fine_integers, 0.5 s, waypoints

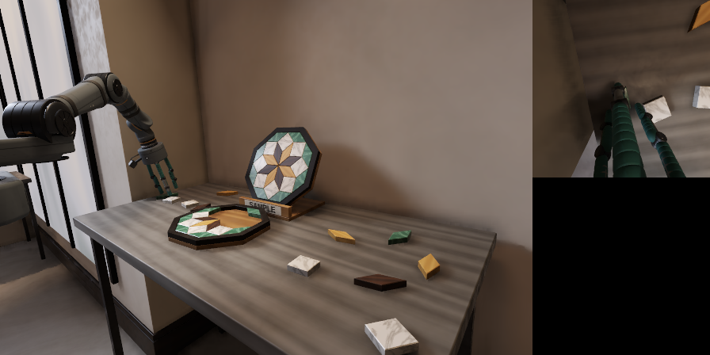R 658 315 35, 28 2 -96, 54 -83 14, 56. Base. Camera 76 -834 317, 70 68 -21, 69 -72 -6
65778,31481,3457,29121,9010,4171,5643,0,0,0

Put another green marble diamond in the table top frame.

64748,31636,4964,29319,11126,260,5643,-4,2,0
